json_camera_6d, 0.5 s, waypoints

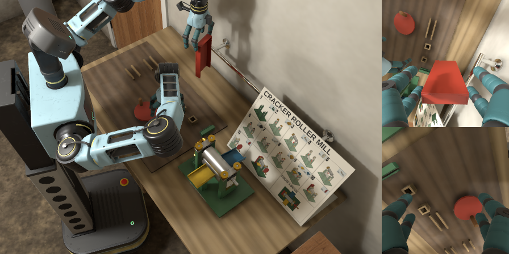R -91 -71 1452, -7 51 86, -99 10 -14, 102, tips 18 -59 131, 19 59 131, -19 59 131, -19 -60 131. L 29 -325 1383, 0 57 82, 57 -67 47, 86, tips 19 51 131, 19 -51 131, -19 -43 131, -19 43 131. Base. Camera 2119, -1 -57 -82
{"right": {"position": [-0.091, -0.071, 1.452], "rotation": [0.155, 0.853, -0.498, -0.985, 0.097, -0.141], "gripper": 0.102, "thumb": [0.018, -0.059, 0.131], "index": [0.019, 0.059, 0.131], "middle": [-0.019, 0.059, 0.131], "ring": [-0.019, -0.060, 0.131]}, "left": {"position": [0.029, -0.325, 1.383], "rotation": [-0.819, -0.469, 0.329, 0.573, -0.675, 0.465], "gripper": 0.086, "thumb": [0.019, 0.051, 0.131], "index": [0.019, -0.051, 0.131], "middle": [-0.019, -0.043, 0.131], "ring": [-0.019, 0.043, 0.131]}, "base": [0.000, 0.000, 0.000]}

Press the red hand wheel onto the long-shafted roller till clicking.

{"right": {"position": [-0.191, -0.089, 1.558], "rotation": [0.551, 0.767, -0.329, -0.830, 0.460, -0.316], "gripper": 0.102, "thumb": [0.018, -0.058, 0.131], "index": [0.019, 0.059, 0.131], "middle": [-0.019, 0.059, 0.131], "ring": [-0.019, -0.060, 0.131]}, "left": {"position": [0.028, -0.326, 1.383], "rotation": [-0.820, -0.468, 0.330, 0.573, -0.675, 0.465], "gripper": 0.086, "thumb": [0.019, 0.050, 0.131], "index": [0.019, -0.051, 0.131], "middle": [-0.019, -0.036, 0.131], "ring": [-0.019, 0.037, 0.131]}, "base": [0.000, 0.000, 0.000]}
